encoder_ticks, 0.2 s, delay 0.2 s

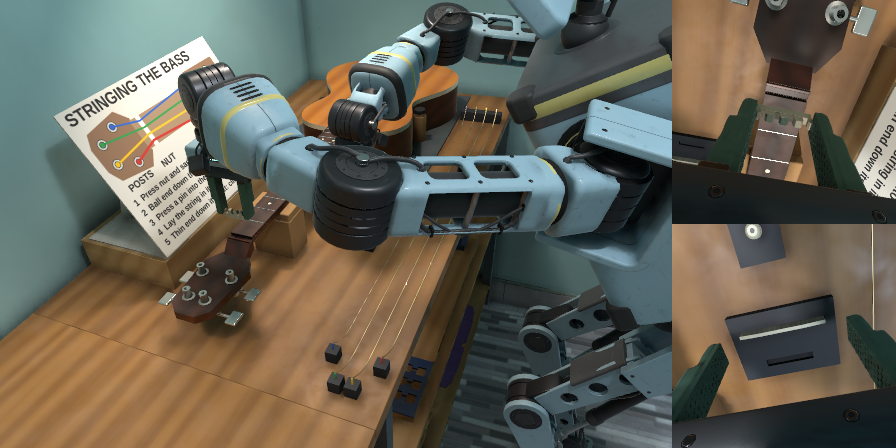R joints 130 -9 -107 73 -74 76 168, 480 112 40, -1 -1 -100, -100 -1 1, 96. L joints 132 42 -91 71 -84 99 119, 613 329 172, 1 0 -100, 100 0 1, 43. Torso joints 365. Base. Camera 114 939 676, 37 -72 -59, -91 -40 -8
3529,1950,828,2882,1203,2910,3957,96,3554,2526,1008,2855,1098,3173,3405,43,365,0,0,2048

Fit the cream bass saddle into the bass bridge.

3509,1947,814,2873,1190,2896,3953,88,3535,2529,1005,2858,1089,3154,3403,33,365,0,0,2048
